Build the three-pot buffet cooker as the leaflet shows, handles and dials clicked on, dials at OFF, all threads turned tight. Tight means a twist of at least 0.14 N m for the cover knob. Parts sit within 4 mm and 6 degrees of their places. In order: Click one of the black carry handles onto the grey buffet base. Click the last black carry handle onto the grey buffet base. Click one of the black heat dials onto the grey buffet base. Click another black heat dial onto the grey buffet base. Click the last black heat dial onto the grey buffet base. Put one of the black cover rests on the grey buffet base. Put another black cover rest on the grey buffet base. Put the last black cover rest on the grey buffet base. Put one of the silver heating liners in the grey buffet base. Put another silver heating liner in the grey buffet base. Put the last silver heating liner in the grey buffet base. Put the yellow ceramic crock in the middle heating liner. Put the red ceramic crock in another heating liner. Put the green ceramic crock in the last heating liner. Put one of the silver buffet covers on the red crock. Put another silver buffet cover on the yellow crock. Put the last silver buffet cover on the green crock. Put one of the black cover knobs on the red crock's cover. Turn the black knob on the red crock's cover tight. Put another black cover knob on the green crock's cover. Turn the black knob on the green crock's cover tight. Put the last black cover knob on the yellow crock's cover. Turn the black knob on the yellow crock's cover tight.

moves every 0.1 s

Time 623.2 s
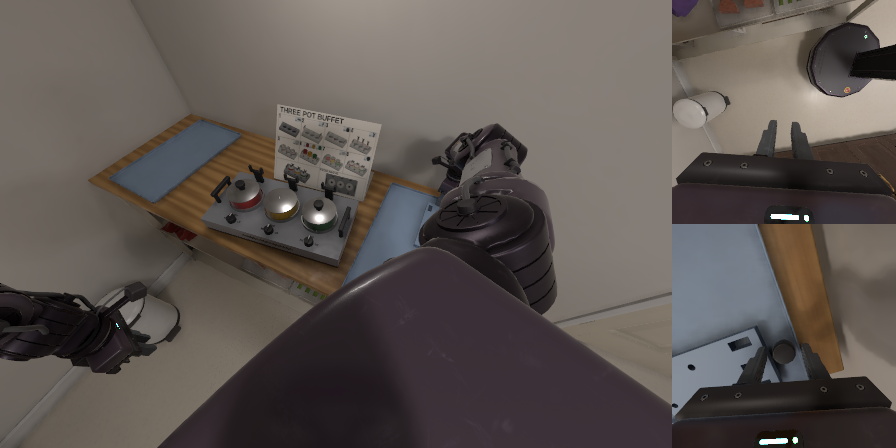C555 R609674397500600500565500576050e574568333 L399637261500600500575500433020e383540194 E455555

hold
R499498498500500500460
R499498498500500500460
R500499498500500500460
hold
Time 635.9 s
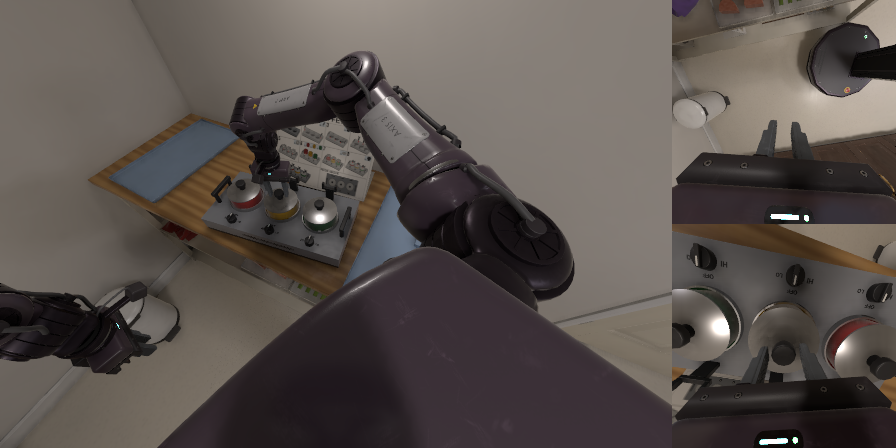C555 R453643377500600500400500496043e512543340 L400637261500600500575500433020e384540194 E455555

R502500498500449500500e496505499
R501499499501448500500
R502500499500448500500e496502500
R501499499500448500500e496503500
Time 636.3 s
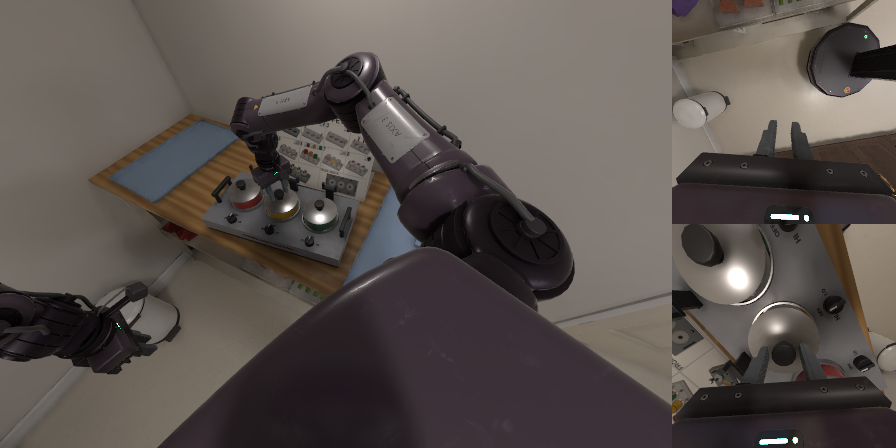C555 R453643377500600500434500425043e512543340 L400637261500600500575500433020e384540194 E455555

R502500499500448500500e496505499
R501499498500448500500
R501499498500448500500e495501498
R501499499500449500500e495506498
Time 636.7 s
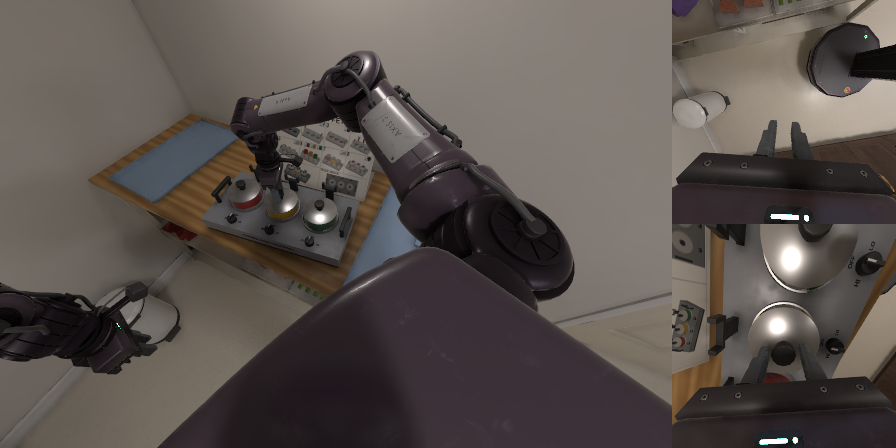C555 R453643377500600500508500400043e512543340 L400637261500600500575500433020e384540194 E455555

R502500499500452500500
R501499499500463500500e495502499
R501499498500476500460
R502500498499488500460
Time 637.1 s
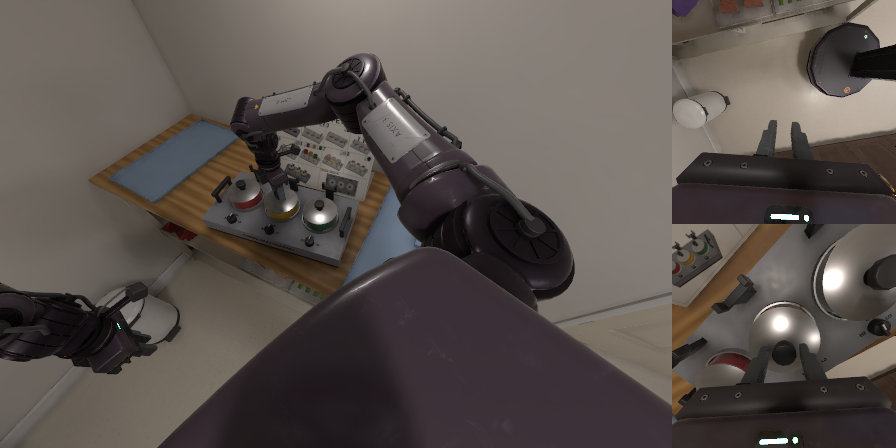C555 R453643377500600500561500421043e512543340 L400637261500600500575500433020e384540194 E455555

R501499499500496500460
hold
hold
R502499498500500500490
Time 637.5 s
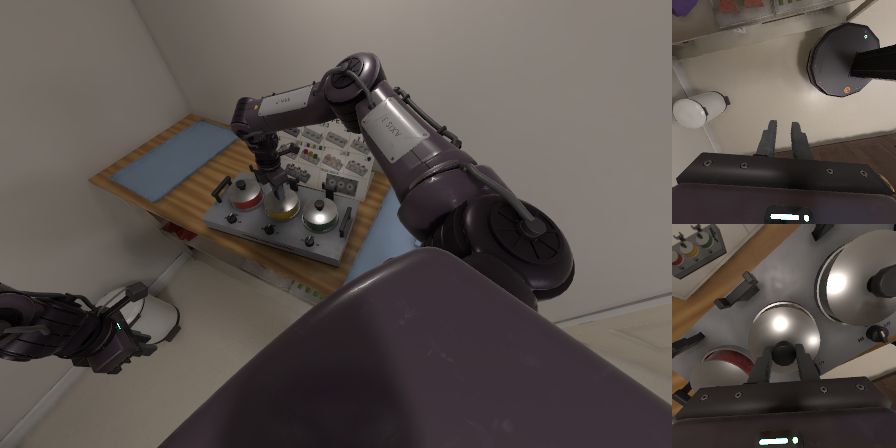C555 R453643377500600500564500423032e512543340 L400637261500600500575500433020e384540194 E455555

R502499498500502500490
R501499499500514500490
R501500499500528500500
R501500499500541500500
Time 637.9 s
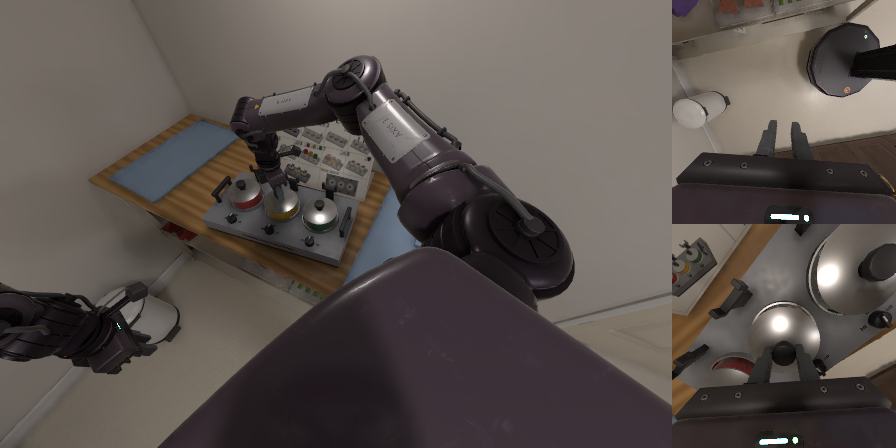C555 R453643377500600500546500411032e512545340 L400637261500600500575500433020e384540194 E455555

R502501499500549500500
R502501499500552500500
R502501499500553500500
R502501498500554500500
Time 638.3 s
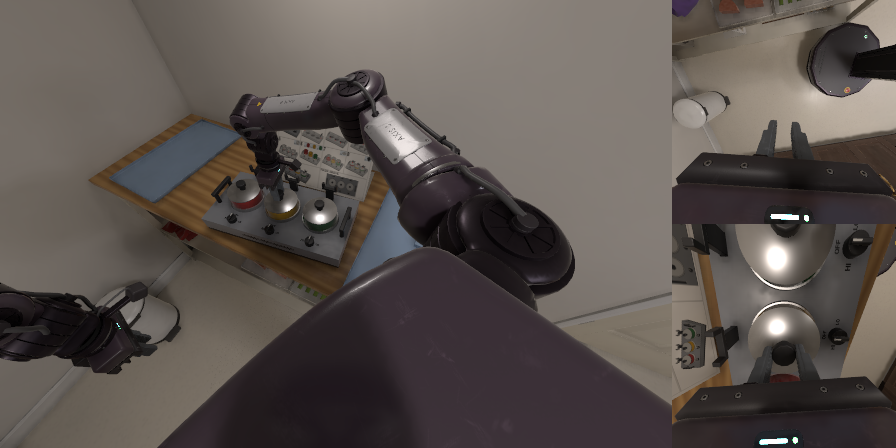C555 R453643377500600500469500405032e513549341 L400637261500600500575500433020e384540194 E455555

R502501498500553500500e497509498
R502501498500553500500e495503498
R501501498500553500500e493503498
R501501498500553500500e493502498
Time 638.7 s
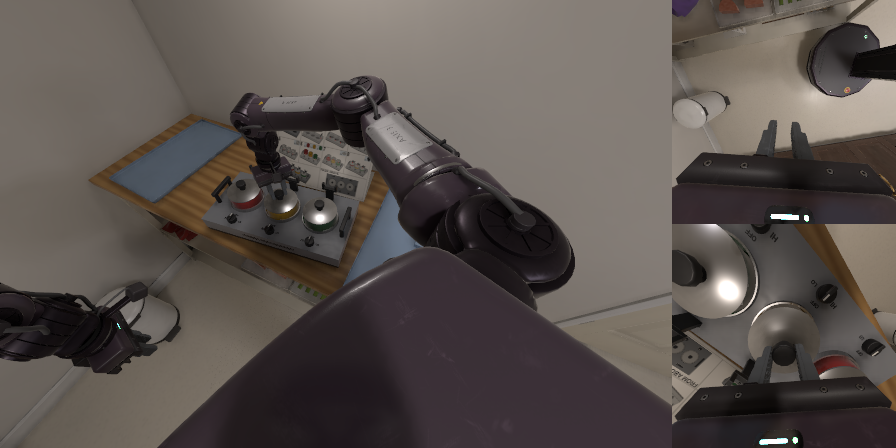C555 R453644377500600500409500459032e514551341 L400637261500600500575500433020e384540194 E455555

R501501498500553500500
R501501498500553500500e495502497
R501501498500553500500
R501501498500553500500e494502498
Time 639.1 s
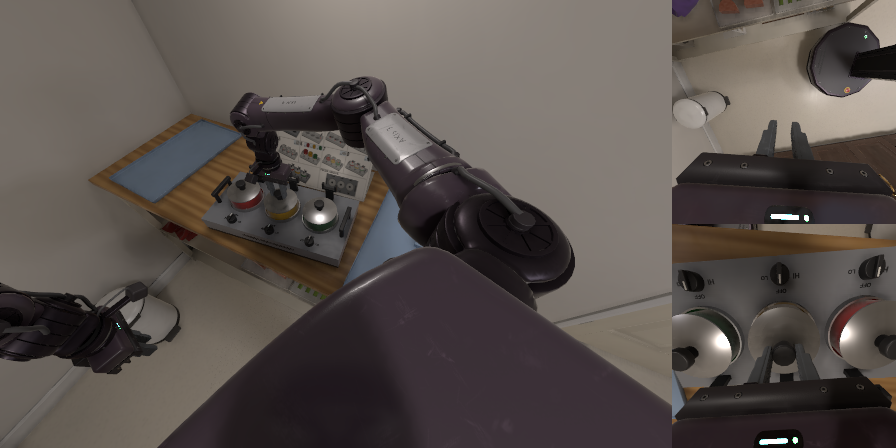C555 R453643377500600500408500539032e514552341 L400637261500600500575500433020e384540194 E455555

R501501498500553500500e495500497
R501501498500553500500e494501498
R501501498500549500500e494501498
R501501498500530500500
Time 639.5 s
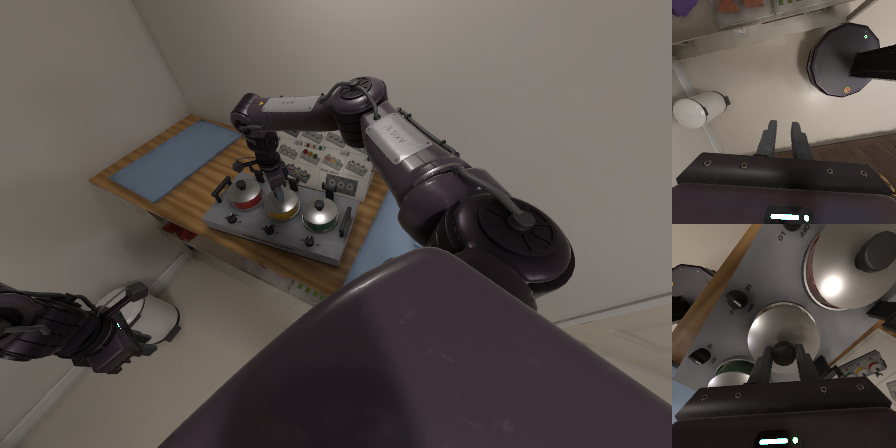C555 R453644377500600500464500593032e514551341 L400637262500600500575500433020e384540195 E455555

R501501498500510500500
hold
hold
R501501499500522500500e493501498
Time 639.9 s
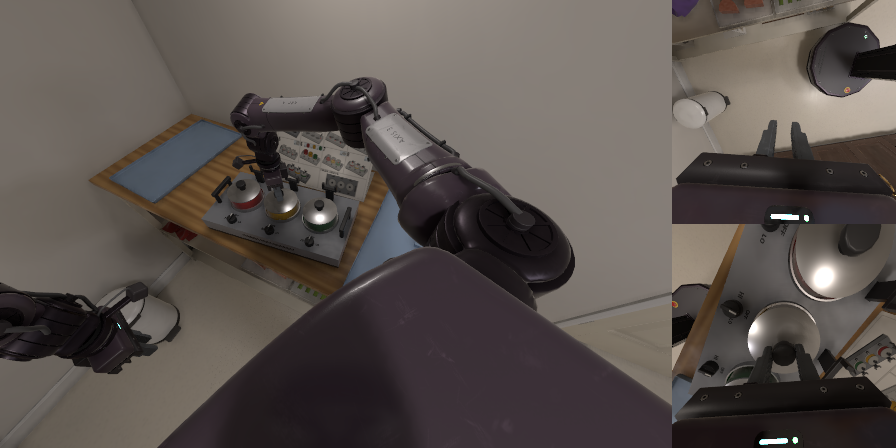C555 R453644377500600500473500596032e514551341 L400638261500600500575500433020e384540195 E455555

R501501499500545500500
R501501498500552500500e494503499
R501501498500552500500
R501501499500552500500e494502498
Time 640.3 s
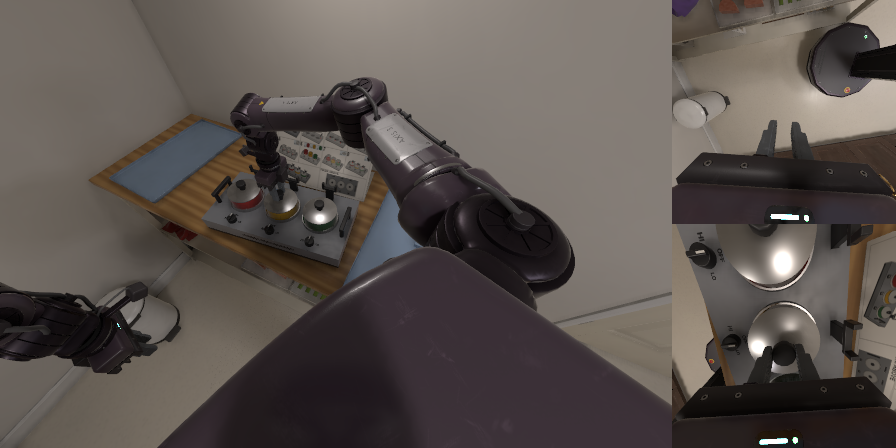C555 R453644377500600500545500589032e514552341 L400637261500600500575500433020e384540195 E455555

R501501499500549500500e494499497
R501501499500538500500
R501501499500525500511e494502498
R501501499500513500500
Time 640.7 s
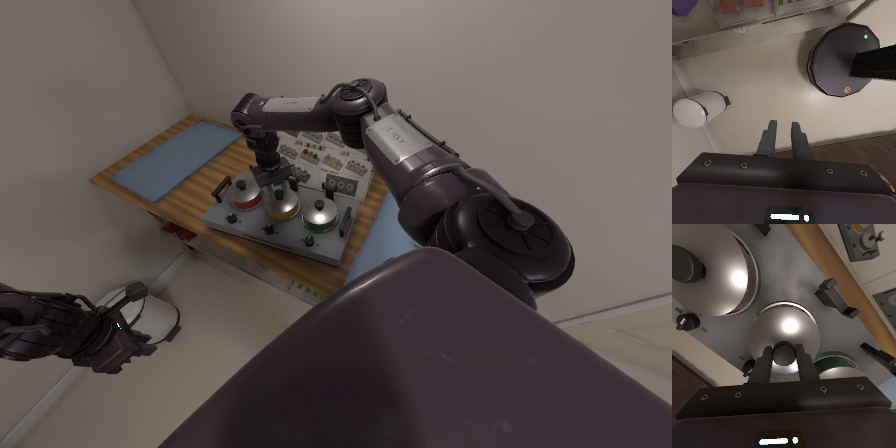C555 R453644377500600500587500549032e514551341 L400637262500600500575500433020e384540195 E455555

hold
hold
R501500498500497500500
R502499498500485500500
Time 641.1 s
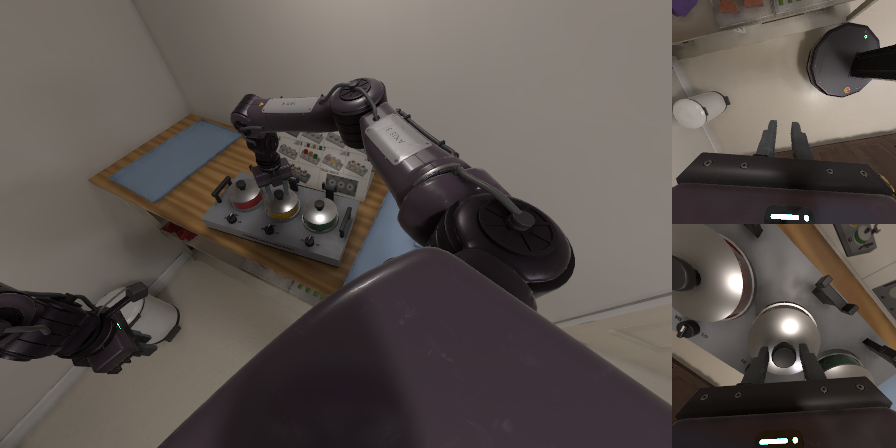C556 R453644377500600500588500547043e514552341 L400637261500600500575500433020e384540194 E455555

R502498498501470500500
R501498498501457500500
R501499499500449500500
R501499499499445500500e490491497
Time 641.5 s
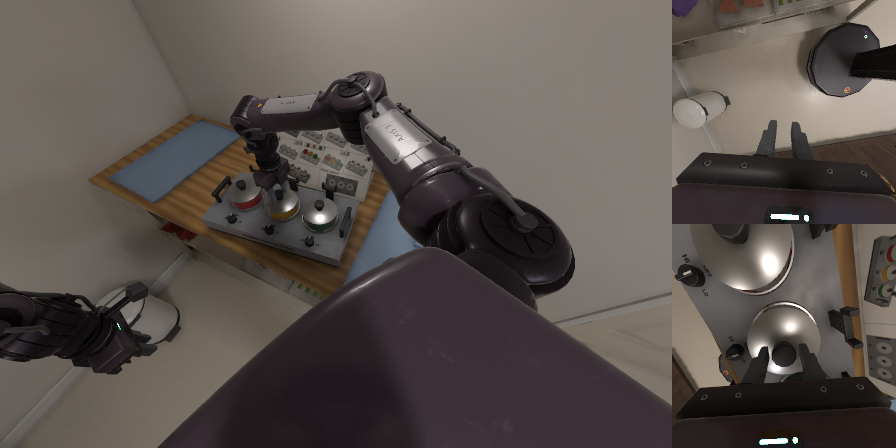C555 R453644377500600500545500589043e513549341 L400637261500600500575500433020e384540194 E455555

R501499499500445500500
R501498499500445500500
R502498498500445500500
R502499498500445500500e494499498
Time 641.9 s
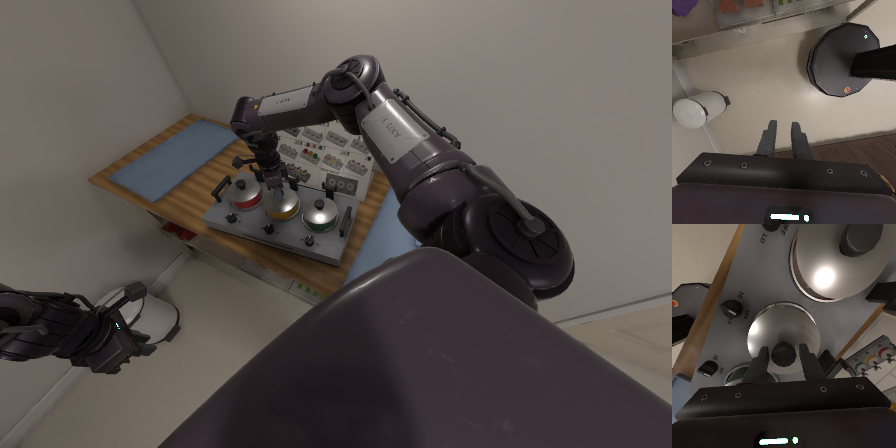C555 R453643377500600500462500593043e512543340 L400637261500600500575500433020e384540194 E455555

R501499499500445500500e495504500
R501499499500445500500e495505499
R501499499500445500500
R502500499500445500500e495501499
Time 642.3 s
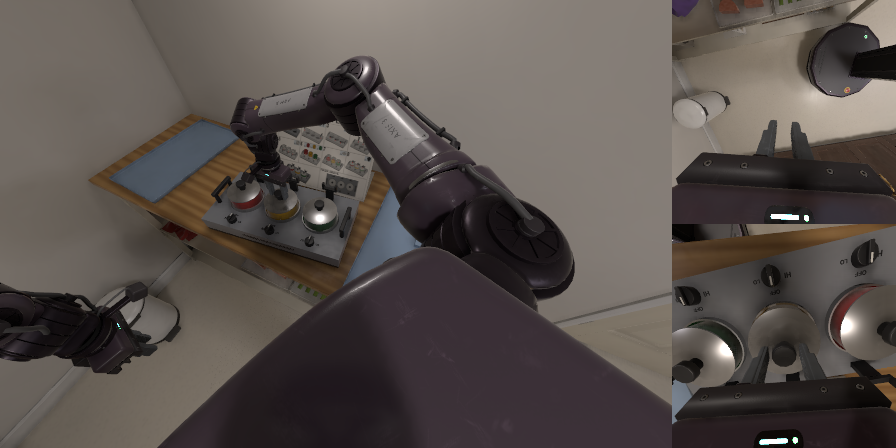C555 R453644377500600500405500532043e512544340 L400637261500600500575500433020e384540194 E455555

R501499498500445501500e498506499
R502499499500445500500
R502499499500445500500e494500498
R500498499500445500500e495503500
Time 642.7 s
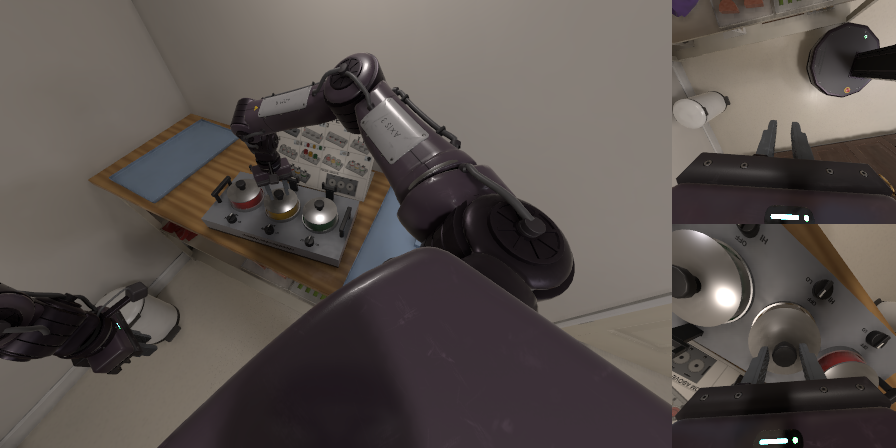C555 R453644377500600500414500450043e512544340 L400637261500600500575500433020e384540194 E455555

R501499499500445500500e495504499
R501499498500445500500e496504499
R501499498500445500500
R502499499500445500500e495502498
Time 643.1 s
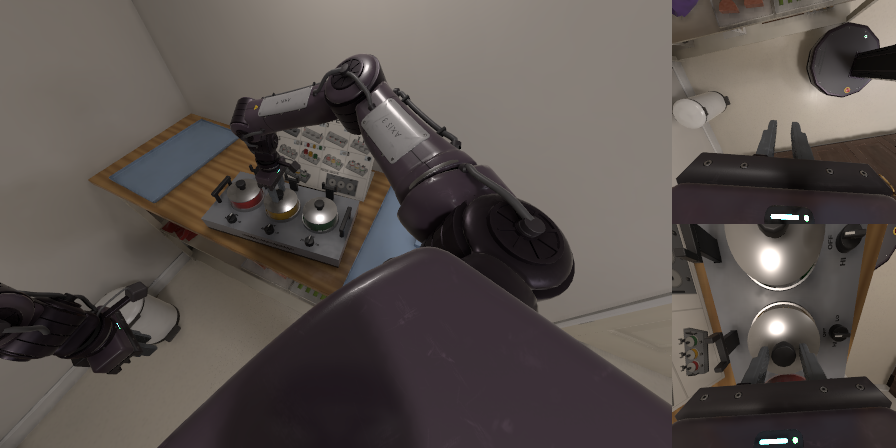C555 R453644377500600500481500402043e512543340 L400637261500600500575500433020e384540194 E455555

R501498499500448500500e496503500
R502500498500460500500
R501499498500473500460e495503498
R501499499500486500460
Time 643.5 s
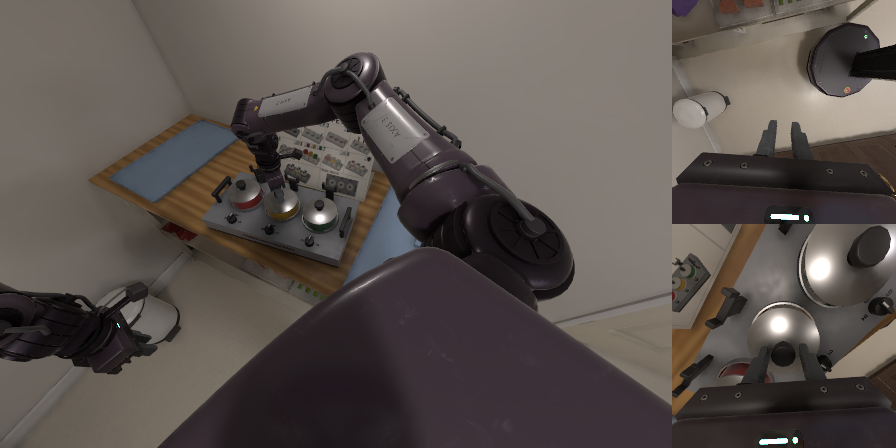C555 R453644377500600501543500410043e512543340 L400637261500600500575500433020e384540194 E455555

R502499499499496500460
hold
R501499499500501500466
R501499499
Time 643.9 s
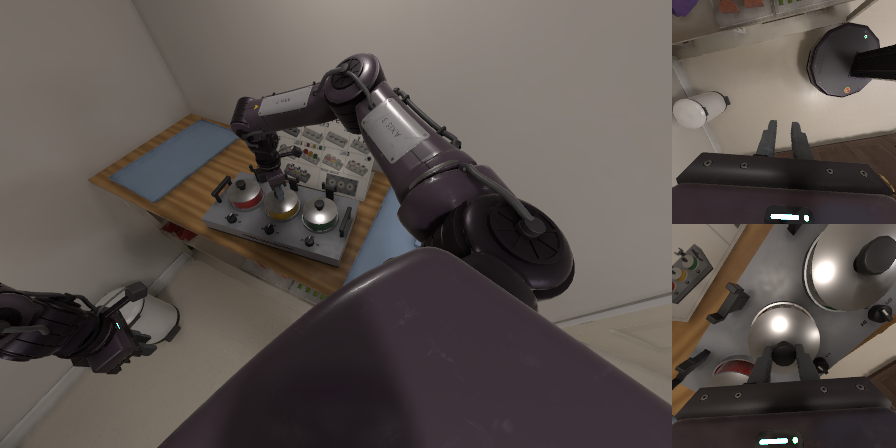C555 R453643377500600500546500411032e512544340 L400637261500600500575500433020e384540194 E455555

hold
hold
R501499499500514500500
R501500499500529500500
